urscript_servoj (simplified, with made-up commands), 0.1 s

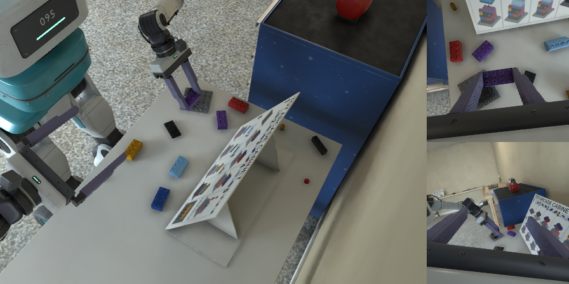R joints 32 49 -2 97 -49 81 -32, 456 -198 1127, 11 99 -7, 92 -13 -37, 128. L joints 43 50 -54 135 -140 95 63, 436 193 854, 48 -3 -87, -5 -100 0, 63. Torso joints 321. Base. Camera 893 -520 1824, -26 51 -82, 86 50 4
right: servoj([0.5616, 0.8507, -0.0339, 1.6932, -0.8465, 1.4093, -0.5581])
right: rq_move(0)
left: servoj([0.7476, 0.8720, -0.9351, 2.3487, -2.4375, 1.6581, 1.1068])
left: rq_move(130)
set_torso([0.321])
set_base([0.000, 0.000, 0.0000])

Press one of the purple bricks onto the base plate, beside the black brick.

right: servoj([0.5616, 0.8509, -0.0339, 1.6942, -0.8467, 1.4088, -0.5576])
left: servoj([0.7222, 0.8994, -0.9146, 2.3546, -2.4700, 1.7086, 1.2139])
left: rq_move(150)
